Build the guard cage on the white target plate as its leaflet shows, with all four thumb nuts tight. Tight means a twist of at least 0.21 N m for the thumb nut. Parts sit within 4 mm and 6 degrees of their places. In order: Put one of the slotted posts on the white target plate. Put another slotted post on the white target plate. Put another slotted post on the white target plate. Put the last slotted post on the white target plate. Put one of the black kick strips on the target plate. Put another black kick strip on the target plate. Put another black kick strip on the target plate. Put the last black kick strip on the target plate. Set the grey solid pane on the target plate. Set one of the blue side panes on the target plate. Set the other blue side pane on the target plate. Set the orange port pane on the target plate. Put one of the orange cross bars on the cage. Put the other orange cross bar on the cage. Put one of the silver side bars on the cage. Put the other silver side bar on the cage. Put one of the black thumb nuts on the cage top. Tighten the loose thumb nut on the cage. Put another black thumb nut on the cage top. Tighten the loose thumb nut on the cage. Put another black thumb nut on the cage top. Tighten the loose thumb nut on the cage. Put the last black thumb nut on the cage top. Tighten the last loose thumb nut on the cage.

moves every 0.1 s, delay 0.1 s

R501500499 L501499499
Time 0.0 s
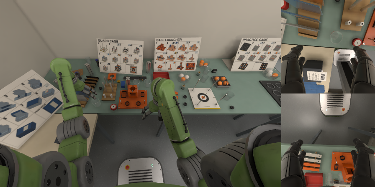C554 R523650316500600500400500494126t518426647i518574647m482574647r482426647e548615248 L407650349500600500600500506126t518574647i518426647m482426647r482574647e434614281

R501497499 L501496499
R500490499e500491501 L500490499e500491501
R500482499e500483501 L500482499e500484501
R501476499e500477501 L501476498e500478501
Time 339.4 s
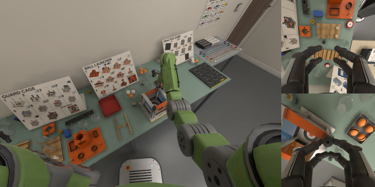C554 R541666382500600500542500591022t519481647i518519646m482507643r482493643e546618307 L344638269500600500551500414031t518523646i518477647m482477647r482523646e414601249

R502500506500450500500t500498500i500503500m500503500r500497500
R500499507500445500500t500496499i500505500m500508501r500492501
R498499507500444500500m500511503r500489503
R496499507500443501500t500499499i500501500m500511503r500489503
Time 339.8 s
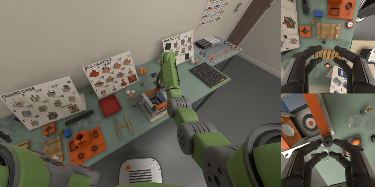C554 R541666385500600500481500598028t519477647i518521647m482509643r482491643e546615309 L344638269500600500551500414031t518523646i518477647m482477647r482523646e414601249

R495499505500443501500t500501500m500508502r500492502
R494499503500444500500m500505501r500495501
R493499502501444500500m500503501r500497501
R492499500501443500500
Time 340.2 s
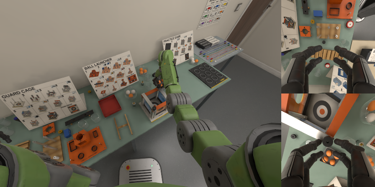C554 R539666388500600499409500541031t519476646i518523646m482521646r482479646e545611312 L344638269500600500551500414031t518523646i518477647m482477647r482523646e414601248

R492500498500443500500
R493499497500444500500
R494499495500444500500
R494499492500443500500
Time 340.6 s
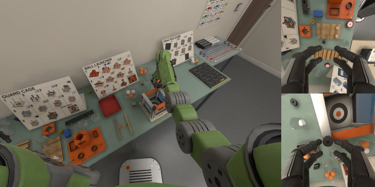C554 R535666388500600500409500458031t519477647i518523646m482523646r482477646e543609312 L344638269500600500551500414031t518523646i518477647m482477647r482523646e414601249

R495499491500443500500
R497500491500444500500
R499500491500444500500
R501499490500443500500
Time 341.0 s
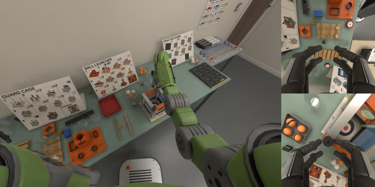C554 R533666385501600500472500404031t519477647i518523646m482523646r482477646e542609308 L344638269500600500551500414031t518523646i518477647m482477647r482523646e414601249

R503499490499443500500
R505500491499444500500
R507500491500444500500
R508499493500443500500
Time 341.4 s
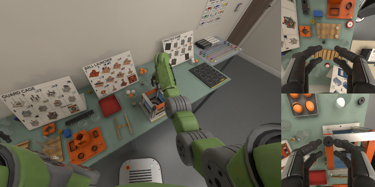C554 R533666382501600500554500416031t519477647i518523646m482523646r482477646e542609305 L344638269500600500551500414031t518523646i518477647m482477647r482523646e414601249

R509499494500443500500
R509499496500444500500
R510500498499444500500
R510500500499443500500
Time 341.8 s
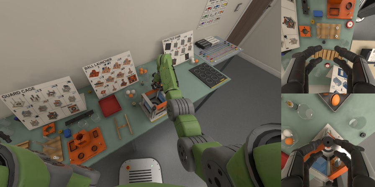C554 R536666379500600501599500486031t519477647i518523646m482523646r482477646e544608302 L344638269500600500551500414031t518523646i518477647m482477647r482523646e414601249

R509499502500447501500
R506499501500467500500
hold
hold
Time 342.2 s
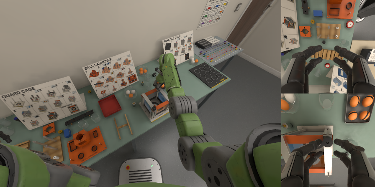C554 R539666380500600500586500551031t519477647i518523646m482523646r482477646e545604303 L344638269500600500551500414031t518523646i518477647m482477647r482523646e414601249

hold
Rt500505500i500495500m500496500r500505500
R501500499500501501500
R500500499500503501500t500505500i500495500m500495500
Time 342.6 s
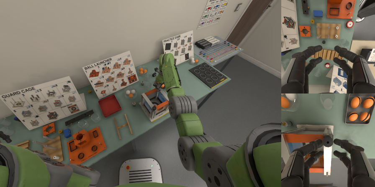C554 R539666380500600500584500555029t519478647i518522646m482522646r482478646e545604303 L344638269500600500551500414031t518523646i518477647m482477647r482523646e414601249

R500499498500505500500t499500500i500499500m500495500r500505500
R500499498500508500500i500501500m500495500
R499500498500513500500t500509497i500486495m500489496r500512496
R498500497500523500500t500519493i500474489m500478490r500522490
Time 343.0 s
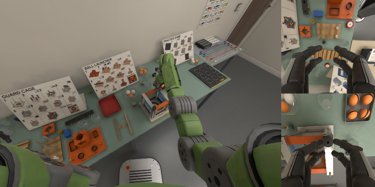C554 R539666380500600500589500546025t518480647i518520647m482515646r482484646e545605303 L344638269500600500551500414031t518523646i518477647m482477647r482523646e414601249

R496499497501533500500t501524489i500467484m500474485r500527485
R494499498501543500500t500521491i500470486m500483491r500517491
R493499499500551500500t500519492i500472488m500487494r500513494
R493499501500554500500t500518493i500474489m500489495r500511495
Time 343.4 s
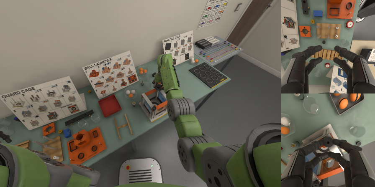C554 R536666379500600501600500492020t518483646i518518646m482505642r482495642e544608302 L344638269500600500551500414031t518523646i518477647m482477647r482523646e414601249

R493499503500555500500t500517493i500476490m500490495r500510495
R494499504500555500500t500515494i500477491m500491496r500509496
R495499505500555500500t500514495i500478492m500493497r500508497
R496499506501555500500i500479492r500507497
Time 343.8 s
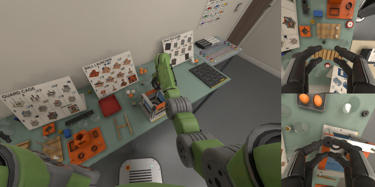C554 R534666381501600500570500428020t518483646i518519646m482506642r482495642e543610304 L344638269500600500551500414031t518523646i518477647m482477647r482523646e414601249

R498499507501555500500t501513495i500480492m500494497r500506497
R500499507500555500500t501512496i500481493m500495498r500505498
R501500507500555500500t500511496i500482493m500496498r500504498
R503500507501555500500i500483494m500497499
